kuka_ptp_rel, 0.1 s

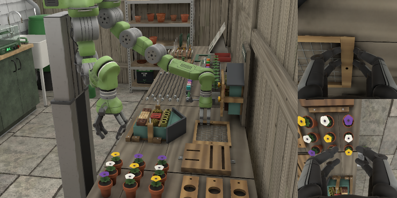R joints 60 -13 87 40 117 152 -124, 295 -569 209, 0 0 -100, -100 -1 0, 42, tips 18 -29 146, 18 29 146, -18 29 146, -18 -29 147. L joints -18 51 1 27 152 94 80, 631 16 14, 0 0 -100, 0 100 0, 26, tips 18 20 146, 18 -21 146, -18 -21 146, -18 21 146. Torso joints 809. Base. Camera 660 -1654 771, -18 92 -35, 98 19 -3

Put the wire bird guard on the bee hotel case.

R: GRIP(41.9)
L: PTP_REL {A1 0.35, A2 -1.44, A3 1.42, A4 1.20, A5 0.20, A6 1.35, A7 -1.04}
L: GRIP(10.7)
